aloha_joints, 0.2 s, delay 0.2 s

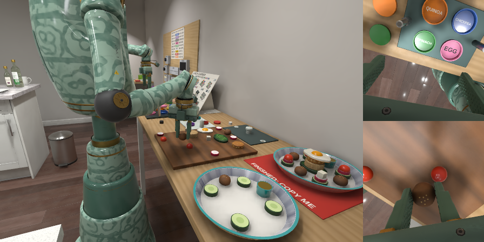R joints -7 27 -15 119 70 -127 23, 277 -259 69, -1 2 -100, 74 -67 -2, 33. L joints 31 76 -50 126 98 -98 76, 307 353 191, 0 0 -100, 0 -100 0, 110. Torso joints 525. Base. Camera -33 -863 357, 42 85 -32, 90 -44 2
[0.540, 1.331, -0.875, 2.197, 1.717, -1.706, 1.331, 1.00, -0.129, 0.476, -0.263, 2.085, 1.224, -2.214, 0.406, 0.30, 0.525, 0.000, 0.000, 0.000]

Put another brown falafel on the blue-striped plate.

[0.541, 1.331, -0.876, 2.197, 1.716, -1.707, 1.333, 1.00, -0.346, 0.660, 0.082, 2.024, 1.310, -1.977, 0.141, 0.27, 0.525, 0.000, 0.000, 0.001]
